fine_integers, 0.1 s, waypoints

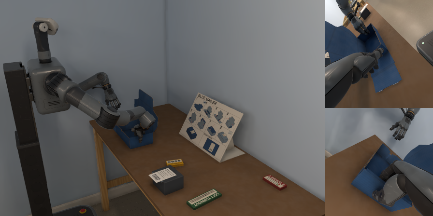R 503 -131 848, 4 12 -99, -1 99 12, 5, tips 17 33 123, 24 54 124, 6 54 123, -14 43 56. L 462 272 924, 11 17 -98, -18 97 15, 0, tips 67 -95 79, 27 -81 105, 6 -85 111, -16 -79 105. Base. Camera -111 -1750 1759, 40 83 -38, 90 -44 -2
50287,-13121,84752,-139,30911,1790,502,1708,3252,12254,2412,5383,12361,560,5426,12305,-1358,4311,5641,46243,27159,92414,-2589,29914,2422,0,6698,-9549,7911,2726,-8121,10477,560,-8489,11098,-1578,-7894,10541,0,0,0

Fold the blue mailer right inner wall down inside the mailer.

50234,-16297,84754,-139,30994,1848,0,1871,4249,11953,2398,4771,12105,560,4860,12068,-1362,4301,5645,46238,27055,92285,-2559,29950,2457,0,6648,-9593,7878,2745,-8185,10517,560,-8504,11103,-1609,-7970,10614,-5,0,2
